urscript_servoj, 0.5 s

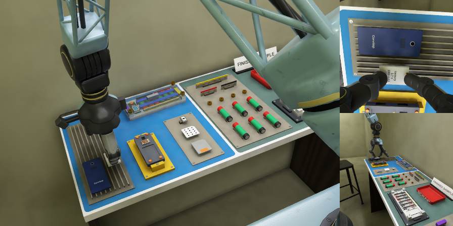R joints -29 42 -9 113 13 27 10, 624 221 63, 0 -1 -100, 100 0 0, 26, tips 0 -26 176, 30 105 172, 0 23 178, -30 105 172. Torso joints 549. Base. Camera -24 287 670, 73 -28 -62, -40 -91 -7
servoj([-0.5075, 0.7247, -0.1651, 1.9640, 0.2293, 0.4674, 0.1751])
rq_move(212)
set_thumb([0.000, -0.026, 0.176])
set_index([0.030, 0.105, 0.172])
set_middle([0.000, 0.023, 0.178])
set_ring([-0.030, 0.105, 0.172])
set_torso([0.549])
set_base([0.000, 0.000, 0.0000])

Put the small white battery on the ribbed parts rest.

servoj([-0.5058, 0.7652, -0.1539, 1.9483, 0.2362, 0.4421, 0.1773])
rq_move(237)
set_thumb([0.000, -0.022, 0.174])
set_index([0.030, 0.111, 0.167])
set_middle([0.000, 0.015, 0.175])
set_ring([-0.030, 0.111, 0.167])
set_base([0.000, 0.000, 0.0001])
